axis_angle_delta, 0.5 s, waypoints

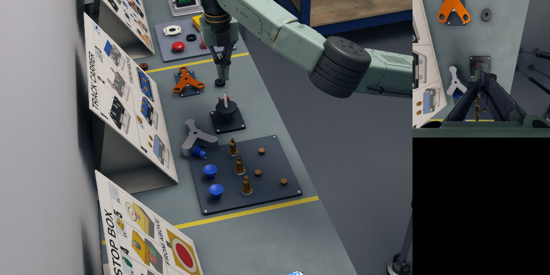R 708 -222 131, 0 0 -100, -100 1 0, 0. Camera 929 915 923, -11 -75 -66, -97 21 -8

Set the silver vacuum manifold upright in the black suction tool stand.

position: 7.8 2.7 -3.5; rotation: 0.96 0.03 0.27 17.0; gripper: 3.8
